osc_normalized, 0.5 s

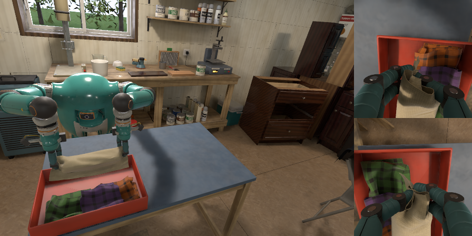R 654 -132 155, 2 -1 -100, -100 -3 -2, 0, tips 0 -6 142, 12 9 145, -12 9 145. L 650 114 154, 1 0 -100, 100 3 1, 0, tips 0 5 142, 12 -7 145, -12 -8 145. Base. Camera 1323 4 689, -79 40 -46, 40 91 11

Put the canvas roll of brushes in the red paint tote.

[0.028, -0.024, -0.205, 0.004, 0.023, 0.001, 1.00, 0.000, 0.000, 0.000, 0.000, 0.000, 0.000, 0.000, 0.000, 0.000, 0.027, -0.025, -0.204, -0.003, 0.031, -0.001, 1.00, 0.000, 0.000, 0.000, 0.000, 0.000, 0.000, 0.000, 0.000, 0.000, 0.000, 0.000, 0.000]
